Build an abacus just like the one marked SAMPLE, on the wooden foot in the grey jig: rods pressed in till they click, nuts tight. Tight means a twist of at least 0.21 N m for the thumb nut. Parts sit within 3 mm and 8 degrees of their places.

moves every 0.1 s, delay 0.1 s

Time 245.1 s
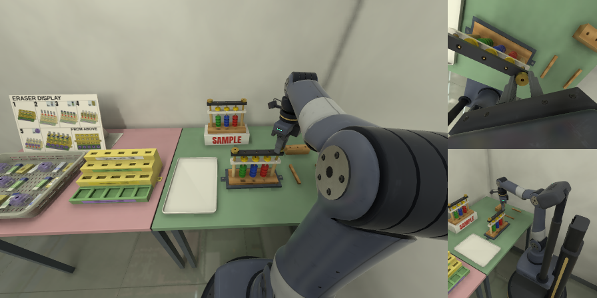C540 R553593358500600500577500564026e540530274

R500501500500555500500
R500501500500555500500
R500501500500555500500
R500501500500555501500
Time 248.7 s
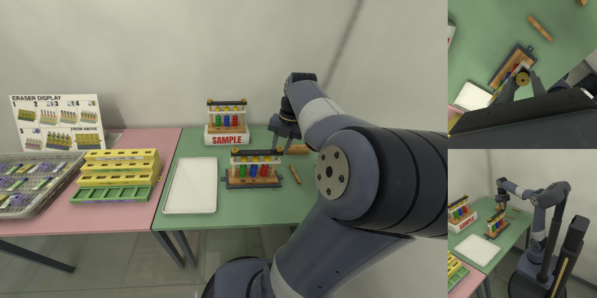C540 R553594358500600500585500447033e540530274

R500500500500445500500
R501500499500445500500
R501499499500444500500
R500499500500444500500
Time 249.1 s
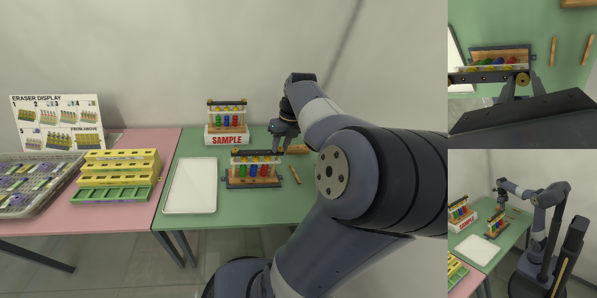C540 R553594358500600500593500536033e540530274

R500500500501444500500
R500500499501444500500
R501499499500445500500
R501500500500445500500
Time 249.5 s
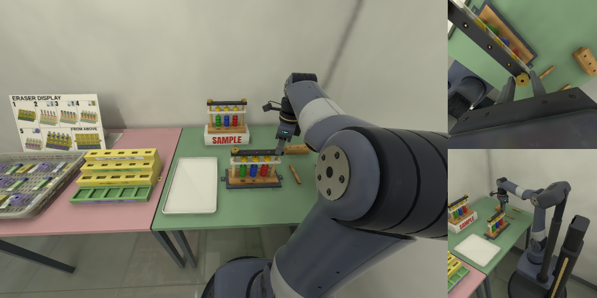C540 R553594358500600501535500594033e540530274

R501500500500445500500
R500500499500445500500
R500500500501444500500
R500500500501444500500
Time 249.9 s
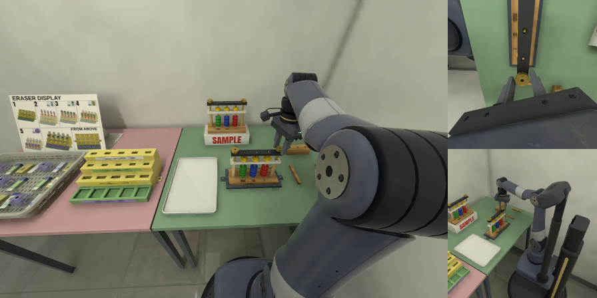C540 R553594358500600500455500589033e540530274

R500499499500449500500
R500499499500468500500
hold
R501500500
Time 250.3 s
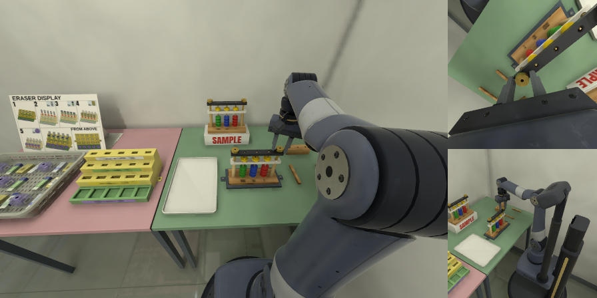C540 R553594358500600500408500539033e540530274

R501500500500500500481
hold
hold
hold
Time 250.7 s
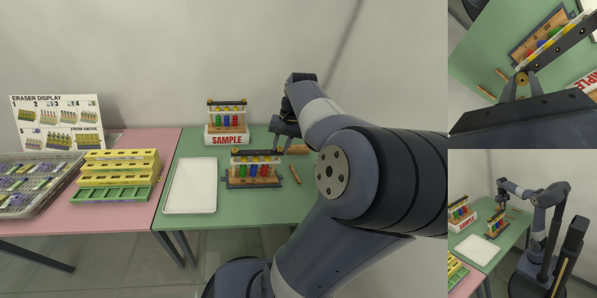C540 R553594358500600500407500538027e540530274

hold
hold
R500500499500523500500
R500500499500547500500
R500500499500555500500
